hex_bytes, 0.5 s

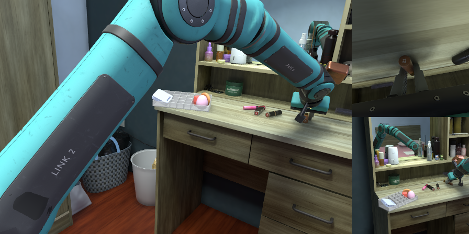R 493 281 914, 34 68 65, -89 0 46, 16. Camera 296, 1 32 95, 100 -5 0

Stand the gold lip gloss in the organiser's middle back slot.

87BB1A57858B7FA5C0FFF
